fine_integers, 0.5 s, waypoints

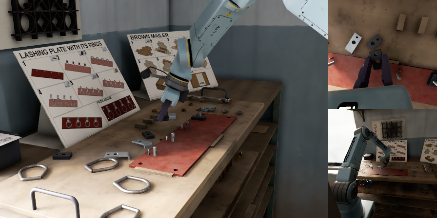R 693 -101 895, 40 13 -91, 34 -94 1, 24. Base. Camera 256 816 1187, 41 -87 -26, -91 -42 -2
69256,-10096,89512,-29613,-5186,-6494,2379,0,0,0

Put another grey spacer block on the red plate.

62088,-14515,88972,-30806,-146,-6638,0,-21,-2,1
